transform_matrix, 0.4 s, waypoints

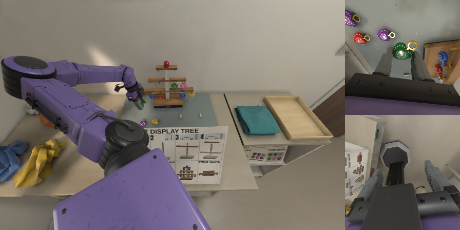R 385 -177 391, 0 0 -100, 0 -100 0, 94. L 231 616 127, 16 -12 -98, 75 66 4, 41. Base. Head 57 52. Camera 91 64 710, 34 52 -78, 84 -54 0
right matrix: 1.000 0.001 0.000 0.385 0.001 -1.000 -0.002 -0.177 0.000 0.002 -1.000 0.391; gripper: 0.094
left matrix: -0.641 0.751 0.158 0.231 0.744 0.658 -0.116 0.616 -0.191 0.043 -0.981 0.127; gripper: 0.041
base: 0.000 0.000 0.000
head: 1.001 0.899

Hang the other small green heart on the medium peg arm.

right matrix: 1.000 0.001 0.001 0.385 0.001 -1.000 0.000 -0.177 0.001 0.000 -1.000 0.391
left matrix: -0.478 0.800 0.364 0.277 0.878 0.430 0.209 0.570 0.011 0.419 -0.908 0.152; gripper: 0.037
